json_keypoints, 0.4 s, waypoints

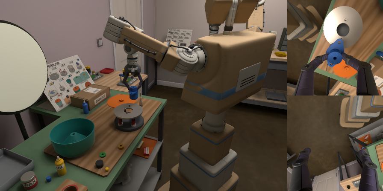R 317 -350 1156, 0 0 -100, 0 100 0, 126, tips 0 -74 146, 0 74 147. L 366 299 1063, 1 0 -100, 51 86 0, 31, tips 0 24 145, 0 -24 146. Base. Camera -452 829 1495, 72 -53 -45, -60 -80 -1
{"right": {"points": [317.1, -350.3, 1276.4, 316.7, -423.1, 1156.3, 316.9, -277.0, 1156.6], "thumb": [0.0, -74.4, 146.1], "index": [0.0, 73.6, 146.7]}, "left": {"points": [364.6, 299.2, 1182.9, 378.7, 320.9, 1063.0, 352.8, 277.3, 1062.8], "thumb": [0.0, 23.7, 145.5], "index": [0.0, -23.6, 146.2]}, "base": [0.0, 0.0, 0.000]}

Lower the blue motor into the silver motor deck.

{"right": {"points": [316.7, -349.0, 1276.8, 316.4, -422.1, 1156.8, 316.6, -276.0, 1156.8]}, "left": {"points": [328.1, 363.9, 1164.3, 335.2, 381.0, 1044.3, 321.0, 347.7, 1044.2], "thumb": [0.0, 3.2, 138.0], "index": [0.0, 7.8, 132.8]}}
